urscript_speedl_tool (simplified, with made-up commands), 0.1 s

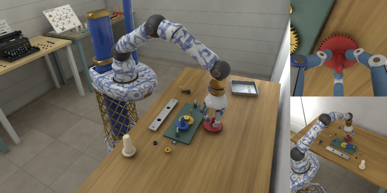R 250 622 676, -1 100 -1, 86 0 -51, 29, tips 0 -22 146, 19 11 146, -20 11 146. Base. Camera 1504, -5 57 82, 100 8 0

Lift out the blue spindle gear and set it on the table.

speedl(in_tool([-0.001, 0.000, -0.070, 0.00, 0.00, 0.00]), a=5)
rq_move(202)
set_thumb([0.000, 0.000, 0.000])
set_index([0.000, 0.000, 0.000])
set_middle([0.000, 0.000, 0.000])
set_base([0.000, 0.000, 0.00])
